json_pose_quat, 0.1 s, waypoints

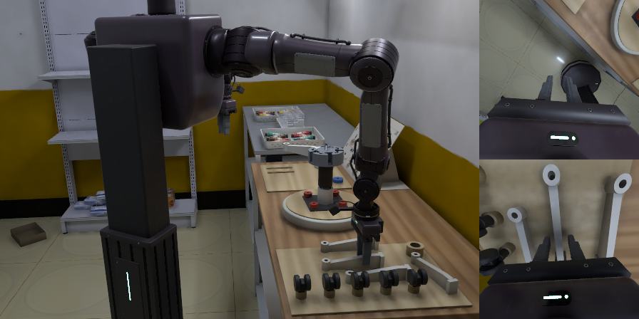R 227 -500 42, 0 0 -100, 86 51 0, 35. L 520 104 278, 0 0 -100, -44 -90 0, 25. Base. Camera -927 -746 693, 84 46 -30, 47 -88 -3
{"right": {"position": [0.227, -0.500, 0.042], "rotation": [0.000, -0.496, -0.868, 0.000], "gripper": 0.035}, "left": {"position": [0.520, 0.104, 0.278], "rotation": [0.001, -0.974, 0.225, 0.001], "gripper": 0.025}, "base": [0.000, 0.000, 0.000]}

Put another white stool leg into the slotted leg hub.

{"right": {"position": [0.227, -0.499, 0.024], "rotation": [0.003, -0.496, -0.868, 0.000]}, "left": {"position": [0.519, 0.104, 0.279], "rotation": [-0.001, -0.973, 0.229, -0.002]}, "base": [0.000, -0.001, 0.000]}
